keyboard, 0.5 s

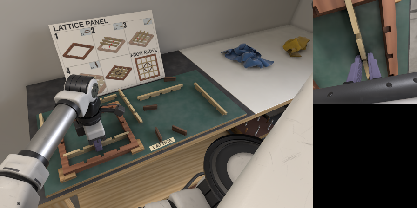R -178 541 405, 0 100 0, 45 0 -89, 15. Camera 567, 1 67 74, 100 -2 0

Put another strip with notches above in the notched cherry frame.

> r19 w1 q1
